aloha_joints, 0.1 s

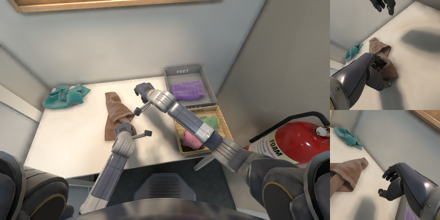R joints 2 30 -52 82 8 -44 19, 533 126 941, 29 23 -93, 73 57 37, 36, tips 15 21 124, 21 72 125, 4 73 125, -13 73 122, -28 74 109. L joints -14 -21 -5 111 -33 -60 50, 370 187 830, 8 4 -100, -92 -39 -9, 40, tips 15 -19 124, 21 -74 125, 4 -74 126, -13 -75 121, -28 -77 109. Torso joints 661. Base. Head 0 58. Camera 101 1 1508, 53 0 -85, 0 -100 0
[-0.244, -0.371, -0.081, 1.935, -0.570, -1.040, 0.873, 0.42, 0.015, -0.019, 0.124, 0.021, -0.074, 0.125, 0.004, -0.074, 0.126, -0.013, -0.075, 0.121, -0.028, -0.077, 0.109, 0.033, 0.529, -0.912, 1.438, 0.133, -0.766, 0.333, 0.38, 0.015, 0.021, 0.124, 0.021, 0.072, 0.125, 0.004, 0.073, 0.125, -0.013, 0.073, 0.122, -0.028, 0.074, 0.109, 0.661, 0.000, 0.000, 0.000, -0.001, 1.012]

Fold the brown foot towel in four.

[-0.245, -0.370, -0.087, 1.935, -0.574, -1.046, 0.878, 0.42, 0.015, -0.019, 0.124, 0.021, -0.075, 0.125, 0.004, -0.074, 0.126, -0.013, -0.075, 0.121, -0.028, -0.077, 0.109, 0.033, 0.529, -0.912, 1.438, 0.133, -0.766, 0.333, 0.38, 0.015, 0.021, 0.124, 0.021, 0.072, 0.125, 0.004, 0.073, 0.125, -0.012, 0.073, 0.122, -0.028, 0.075, 0.109, 0.661, 0.000, 0.000, 0.000, -0.001, 1.012]
